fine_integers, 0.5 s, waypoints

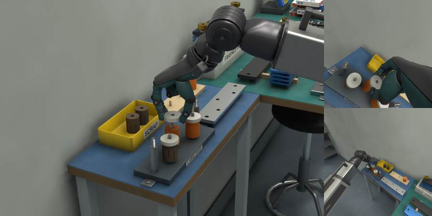R 620 322 96, 0 0 -100, 96 29 0, 29, tips 15 24 122, 24 68 123, 6 68 123, -8 29 64, -17 31 56. Base. Camera -22 962 575, 65 -61 -45, -70 -71 -4
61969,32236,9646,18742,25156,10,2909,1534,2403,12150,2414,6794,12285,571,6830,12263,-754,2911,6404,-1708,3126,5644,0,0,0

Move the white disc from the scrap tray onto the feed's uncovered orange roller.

62291,32313,8977,18743,25158,9,1452,1633,3296,11949,2326,6302,12206,608,6355,12175,-771,2935,6311,-1646,3124,5756,-3,0,0
